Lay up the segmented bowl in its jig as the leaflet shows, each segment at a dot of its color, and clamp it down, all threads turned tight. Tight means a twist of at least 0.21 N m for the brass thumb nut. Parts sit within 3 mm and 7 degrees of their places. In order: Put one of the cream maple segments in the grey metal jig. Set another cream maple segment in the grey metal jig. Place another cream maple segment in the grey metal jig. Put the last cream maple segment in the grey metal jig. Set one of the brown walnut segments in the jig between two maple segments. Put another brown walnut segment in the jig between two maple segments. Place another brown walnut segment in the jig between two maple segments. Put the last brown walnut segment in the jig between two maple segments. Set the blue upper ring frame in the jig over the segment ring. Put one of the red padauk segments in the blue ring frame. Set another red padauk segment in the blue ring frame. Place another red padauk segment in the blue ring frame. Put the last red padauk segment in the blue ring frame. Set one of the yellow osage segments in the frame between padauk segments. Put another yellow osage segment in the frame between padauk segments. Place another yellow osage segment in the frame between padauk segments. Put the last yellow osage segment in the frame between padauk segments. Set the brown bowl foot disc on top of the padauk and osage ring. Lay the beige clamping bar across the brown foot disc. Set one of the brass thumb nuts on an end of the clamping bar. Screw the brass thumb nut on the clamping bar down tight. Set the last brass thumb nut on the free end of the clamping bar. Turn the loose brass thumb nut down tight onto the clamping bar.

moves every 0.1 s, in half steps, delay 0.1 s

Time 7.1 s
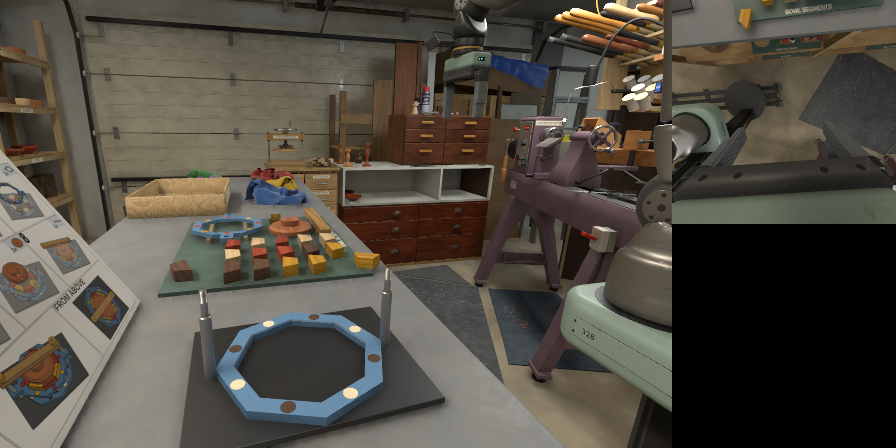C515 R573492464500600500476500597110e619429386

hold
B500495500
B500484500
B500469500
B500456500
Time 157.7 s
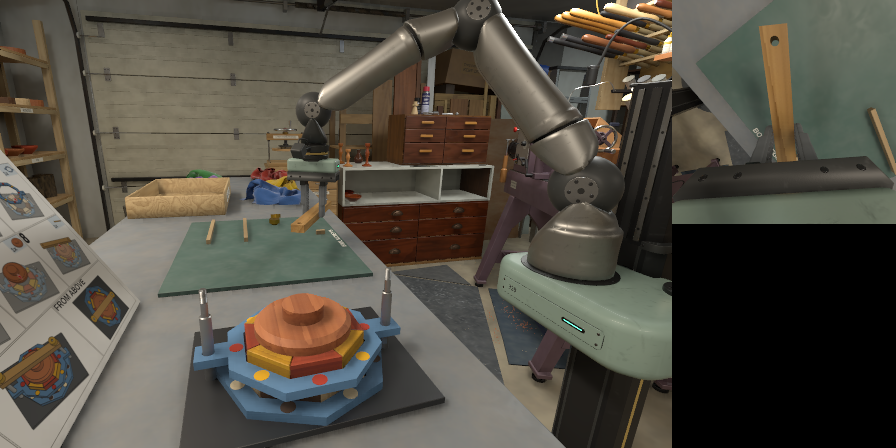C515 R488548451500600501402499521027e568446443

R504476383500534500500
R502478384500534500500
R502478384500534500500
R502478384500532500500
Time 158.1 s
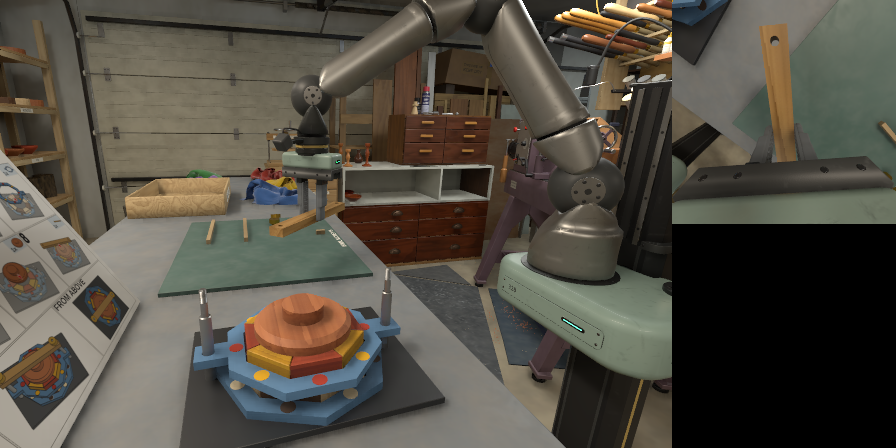C515 R489542422500600500413500549027e569442430

R505478385499532498500
R504480383497534499500
R502482384498534501500
R502484384500534500500e485504459
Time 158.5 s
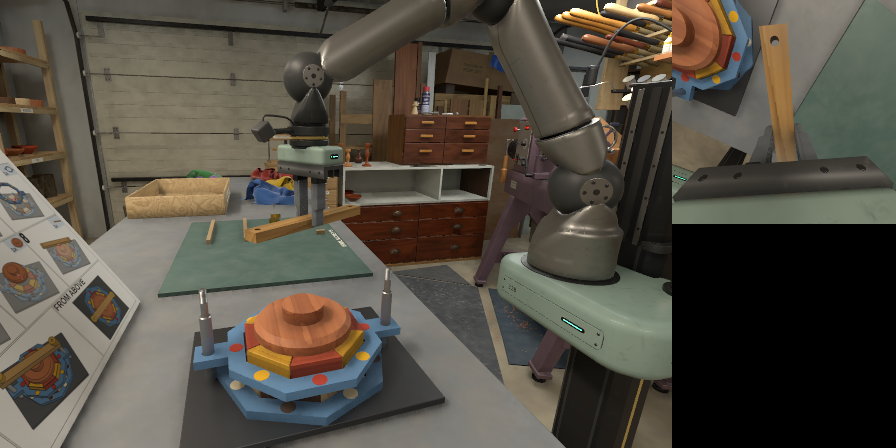C515 R489537396500600500428500569027e568441419

R504484383500534500500e482508458
R502488384500534500500
R504492383500534500500
R502498388500532500500
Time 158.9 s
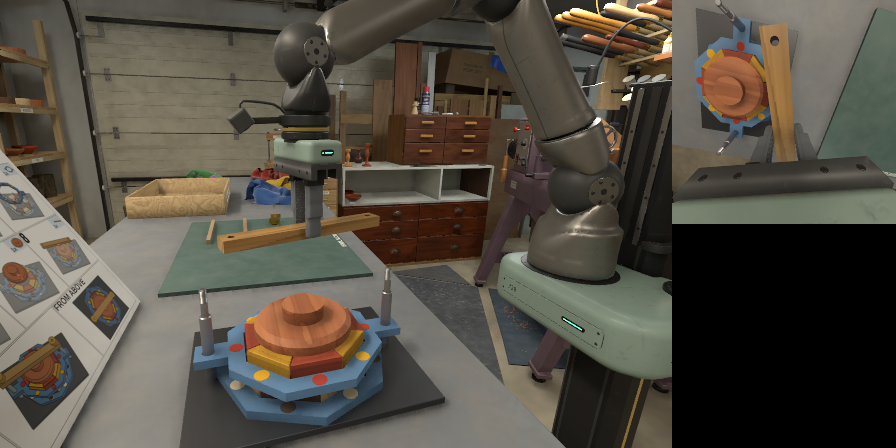C515 R490534369500600500448500586027e564442409

R503502399498528501500
R502510426498522501500
R501514455500514500500
R499510480500506500500
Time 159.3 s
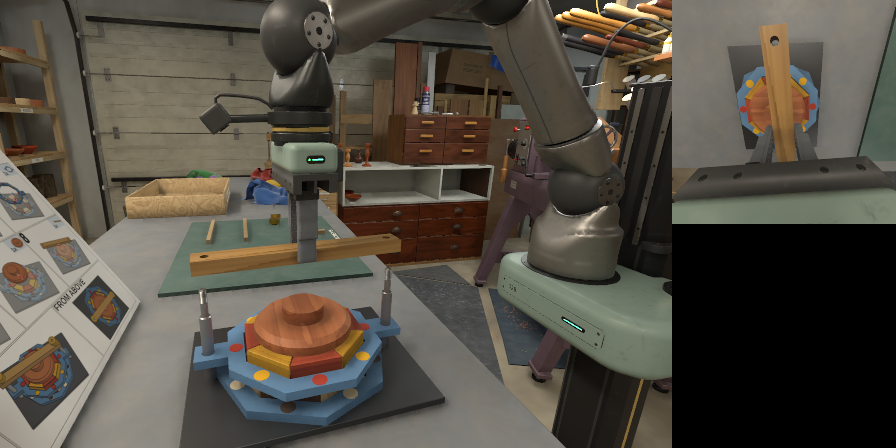C515 R491535348500600500468500595027e560447398

hold
hold
hold
R500502500
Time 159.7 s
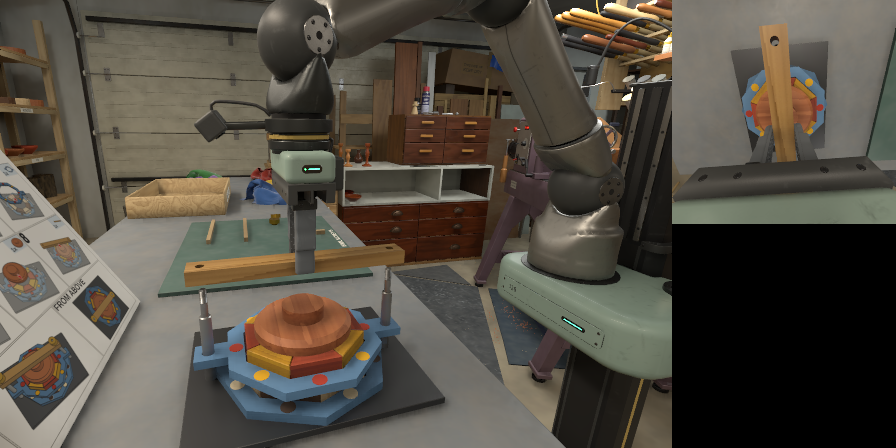C515 R491536345500600500470500596027e559448396

R501506502
R501512502
R500516500
R500518500
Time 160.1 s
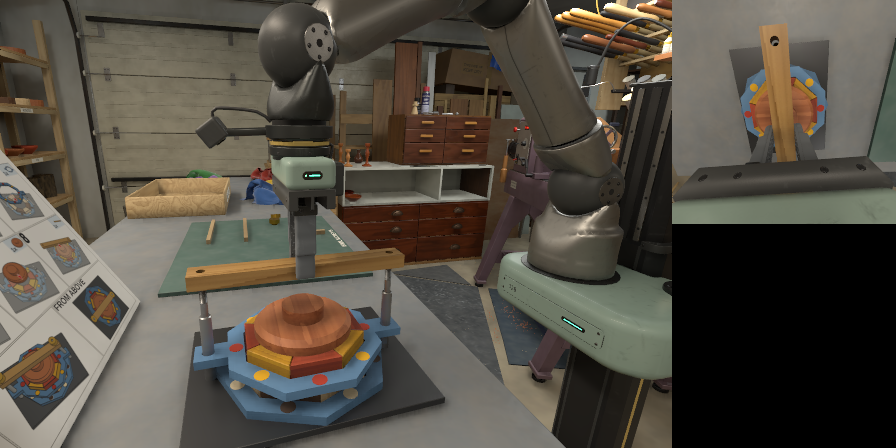C515 R491538346500600500470500596027e559448396

R500518500
R500520500
R500522500
R500522500
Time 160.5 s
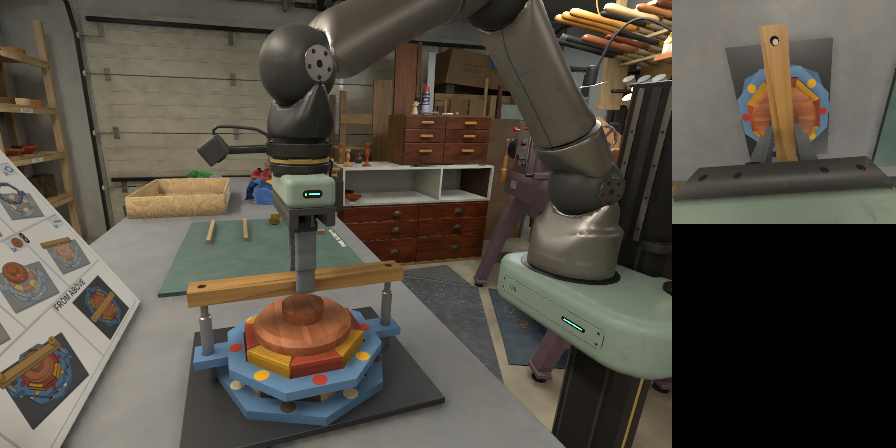C515 R491542345500600500470500595027e557449396

R500520500
R500516500
R500510500
R500504500
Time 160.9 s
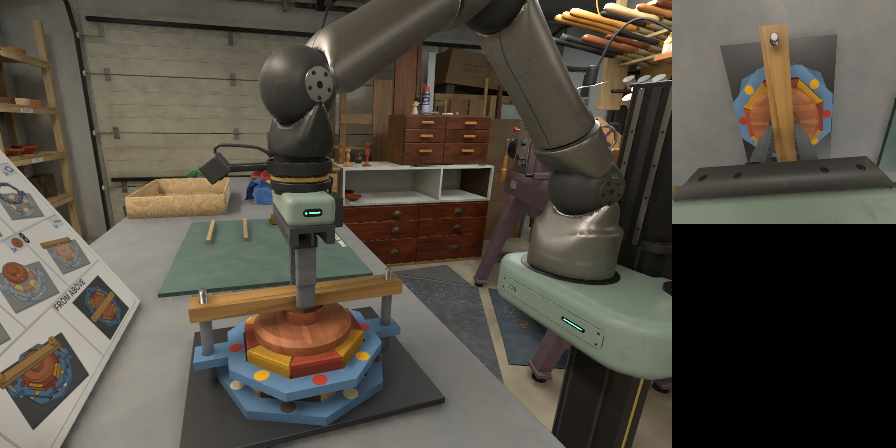C515 R491547345500600500470500596027e556450395

hold
hold
R500502500500500500513
hold
hold
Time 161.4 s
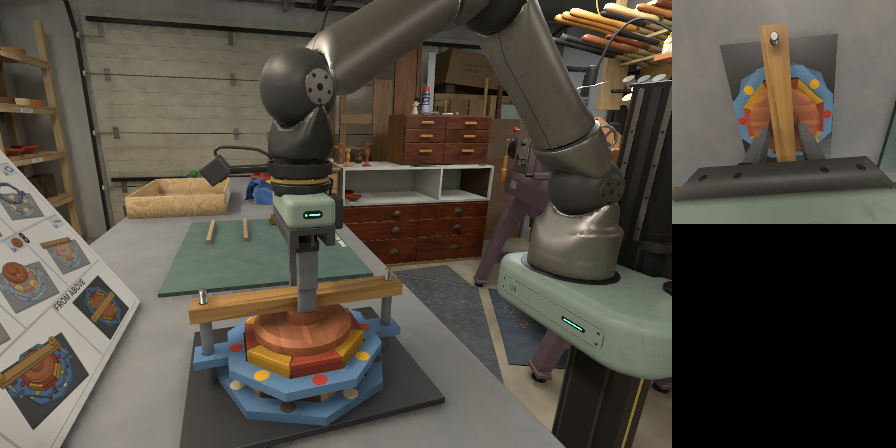C515 R491547345500600500470500596040e556450395

hold
R500492500
R500476500
R498468514500502500495
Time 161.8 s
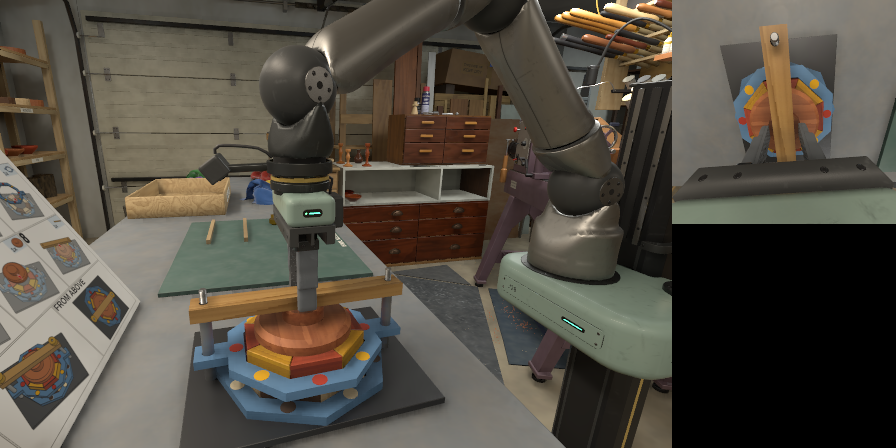C515 R491546345500600500470500596040e556450395

R491470537501506502500
R485478567500508504500
R482484593500512504500
R480492611500514504500
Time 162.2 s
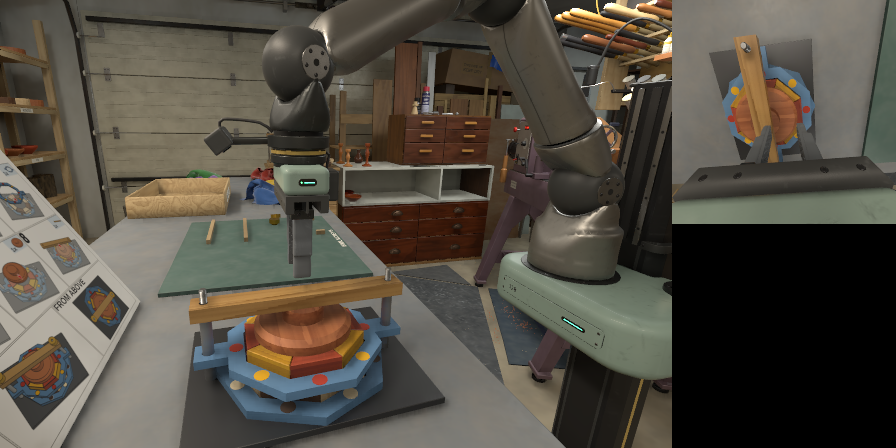C515 R489540353498600500474499597035e560447399

R478498617499516507500e518482551
R477502619499516507500
R477504619499516507500
R478508617501516506500
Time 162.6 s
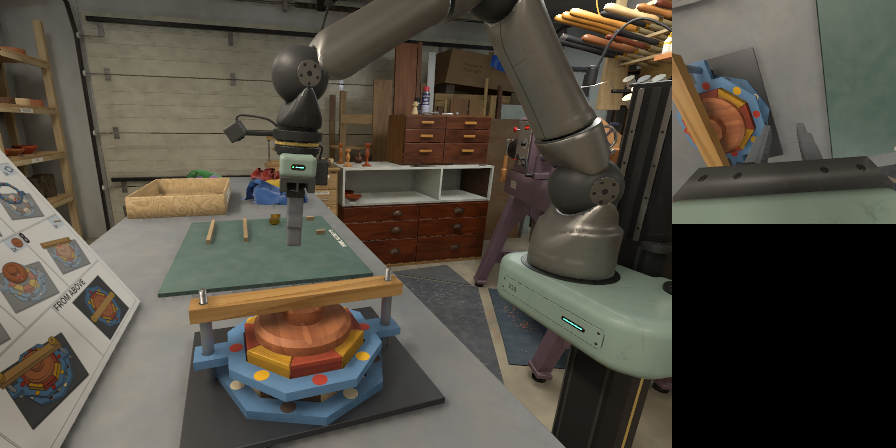C515 R484539382493600500487499599035e564442410

R479510619499516507500
R477510619498516505500
R477510619498514505500
R476512616499514507500
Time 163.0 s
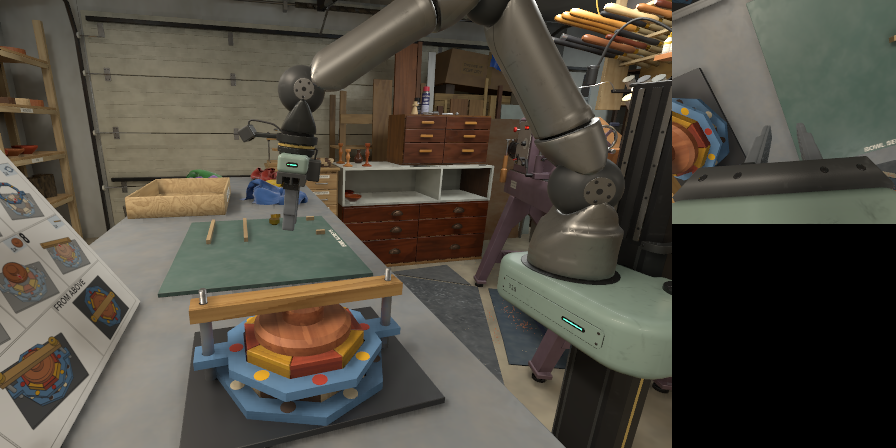C515 R479542409489599500499500600035e565442419

R478514617499516507500
R478514617499516507500
R478514617498516505500
R478514617498516505500
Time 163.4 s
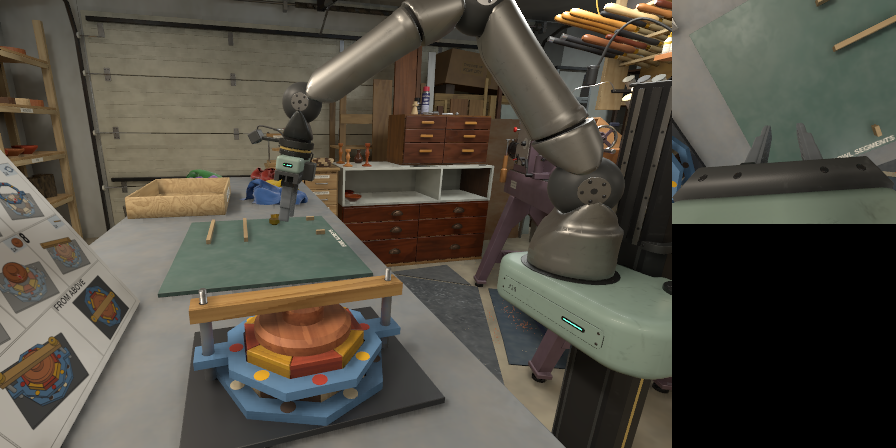C515 R474545435484599500511501599035e564444428

R477516619497516508500e487526557
R476516618497514508500e488530559
R478514617497514508500e485532556
R477514615496516506500e484536554
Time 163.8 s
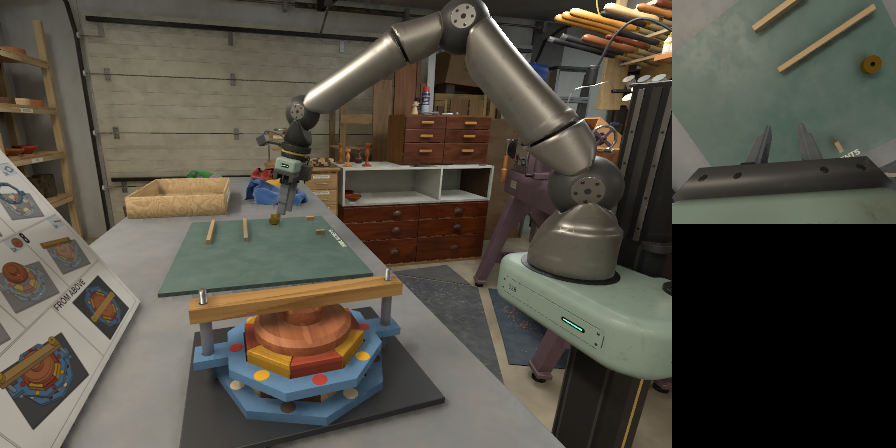C515 R469548461479598500522505597035e561450440

R478516617496516506500e483542557
R476518618497514508500e483548557
R476516618497514508500e483554557
R476516618496516506500e481562558
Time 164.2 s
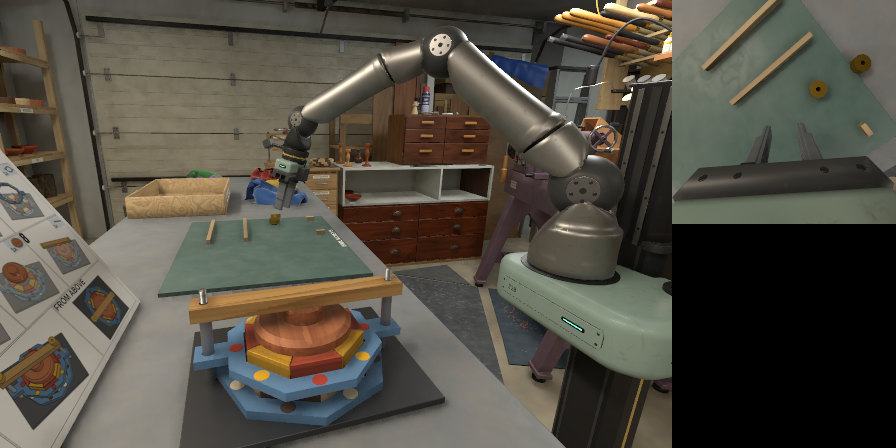C515 R464552488474597500533509594035e557459452

R476516616496516506500e479570559
R476518611496514506500
R476518607496514506500
R478518588498512505500
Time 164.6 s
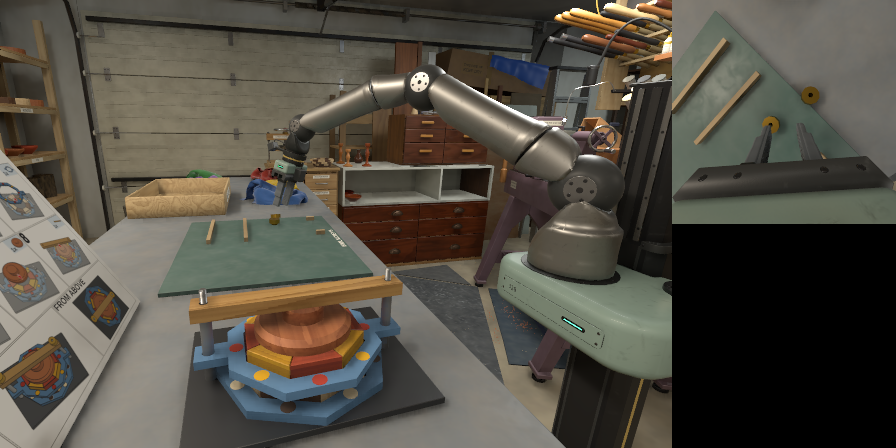C515 R459555513470595500543514589035e552475465

R485518561500508504500
R490512531500504504500
R494504512
hold
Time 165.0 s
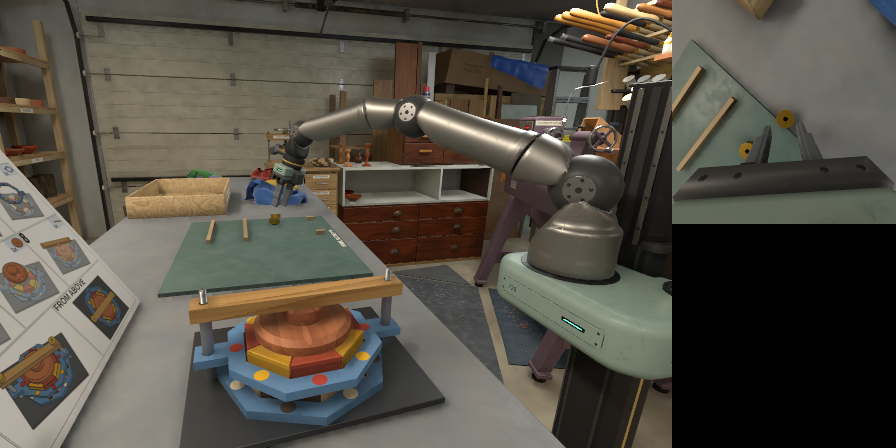C515 R456559525467594500547516587035e548491472

hold
R500500500
R496506502
R490516503
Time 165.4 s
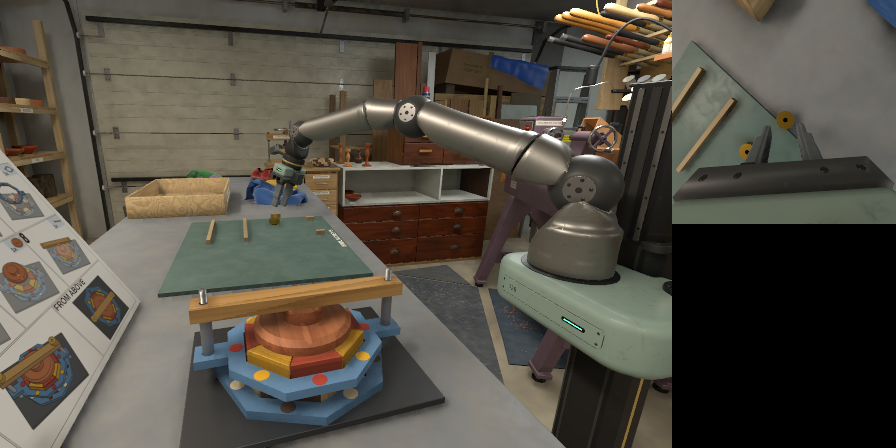C515 R456559525467594501547516587035e548491472

R487528502500498500500
R486532502
R489530501500498500500
R496524500
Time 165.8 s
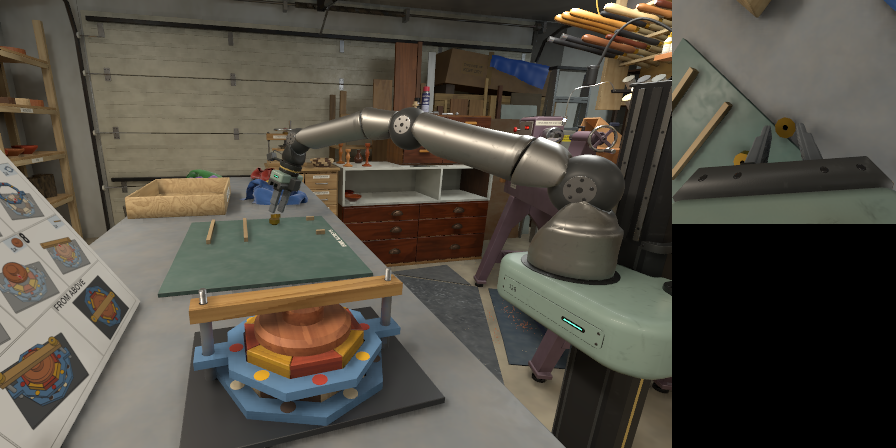C515 R453565525467594500546516587035e546498472

R500516500
R500510500
R500506500
hold
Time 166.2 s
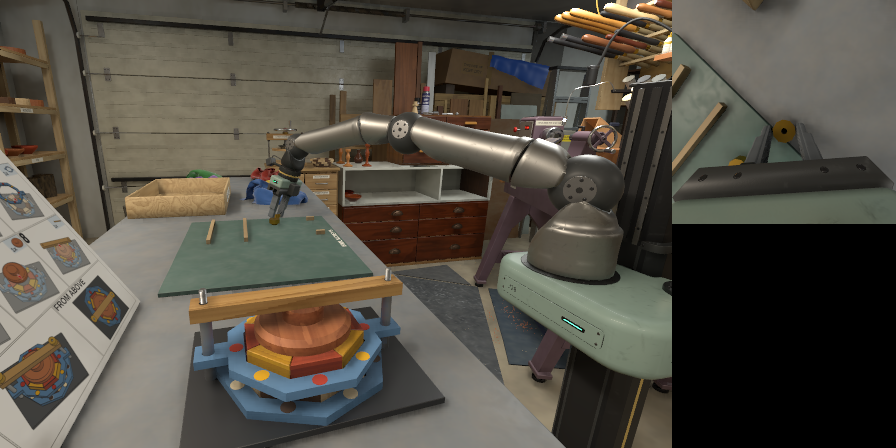C515 R453568525467594500546516587035e545501472

R501500502500500500483
hold
R500500500
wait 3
R499484498
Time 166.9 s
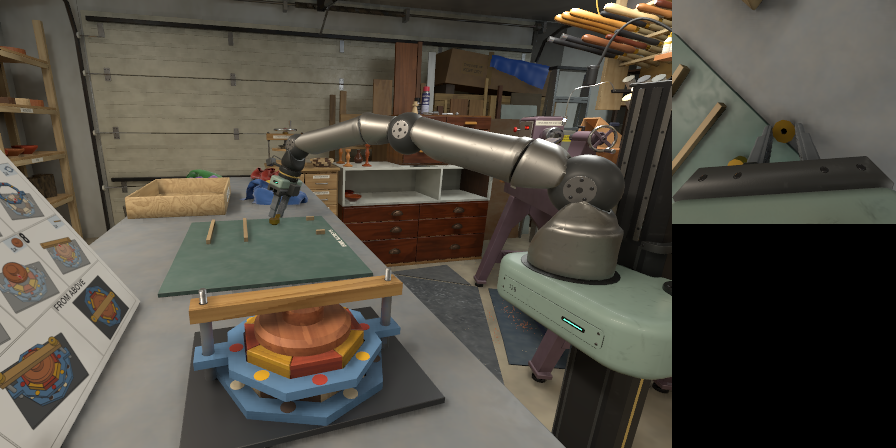C515 R453568525467594500546516587031e545501472

R501468493502496499500
R512458470505484496500
R523458442509468491500
R531460416513454489500
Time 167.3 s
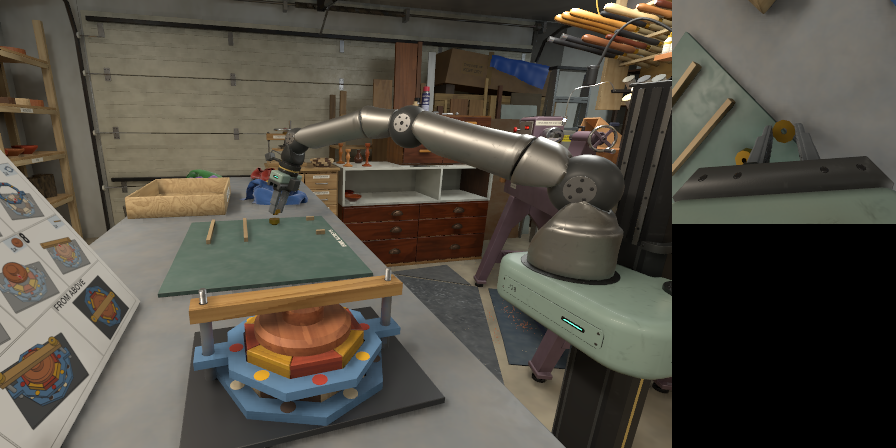C515 R454562522468595500541514590031e546494471

R539466400515444489500
R543468391514438487500
R544470388513436485500
R541474387510436484500
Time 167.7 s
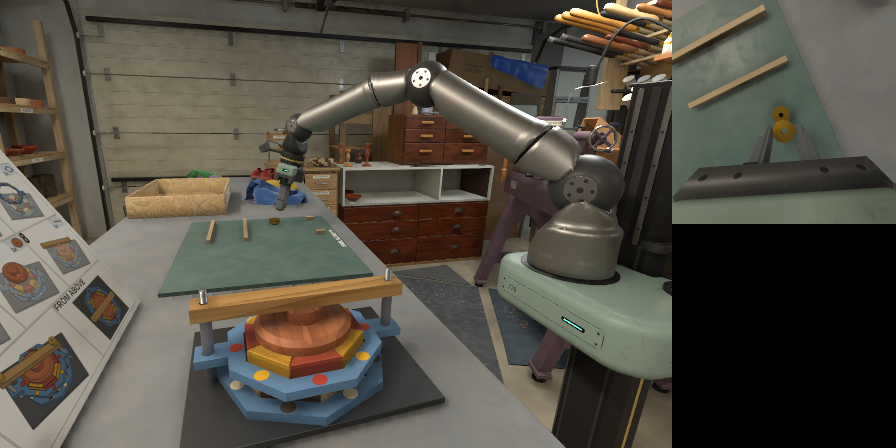C515 R462554502476597499503501600031e553471462

R542476389508436485500
R542476389507436486500e528450467
R541476387507436486500e527456467
R542478389505436487500
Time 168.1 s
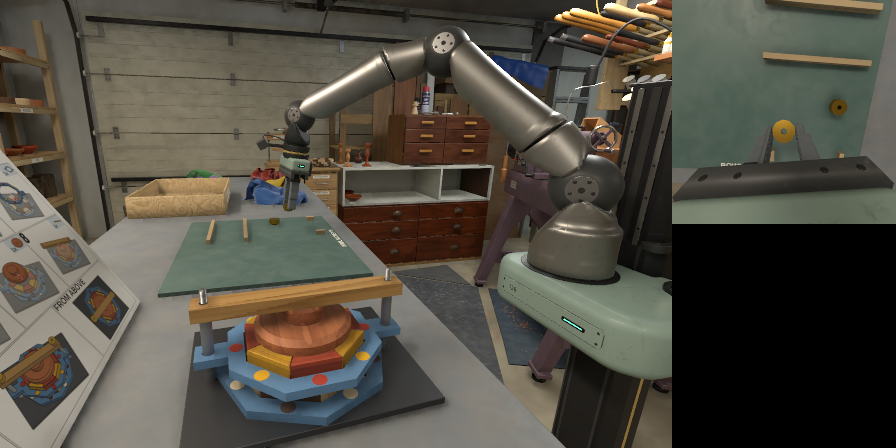C515 R471549477488599498455496589031e559458453

R541478387500436487500
R542478389498436487500
R542478389498434487500
R541478387496434487500
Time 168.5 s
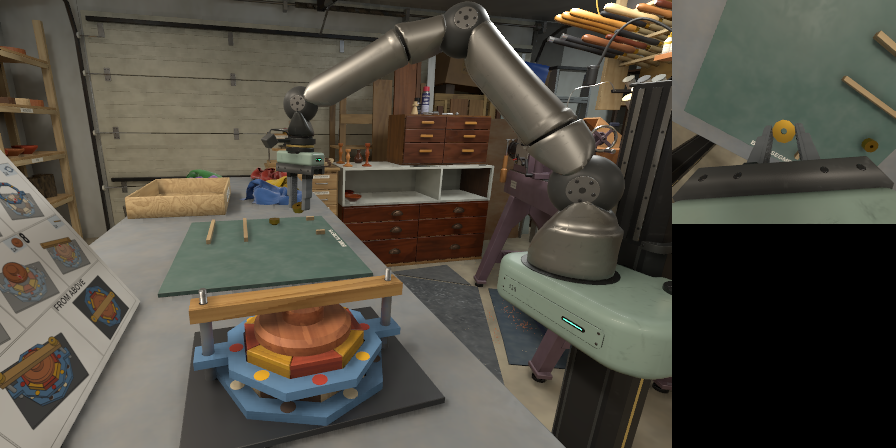C515 R480544452498600497417500556031e564449445

R541480387496436487500
R542482389494436487500
R542480389490436489500
R542482389488436488500
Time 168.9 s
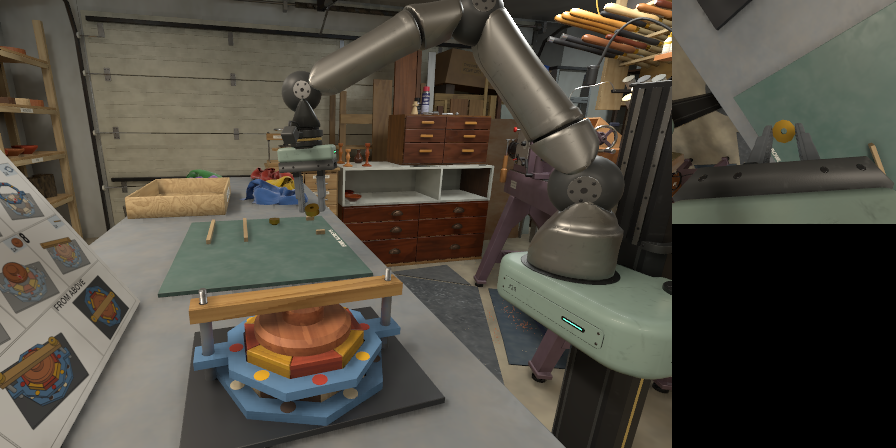C515 R489540430508600496402509515031e567445439

R542484389488436488500e493502486
R541484387486436489500e488506488
R542484389483436488500
R541486387481438489500
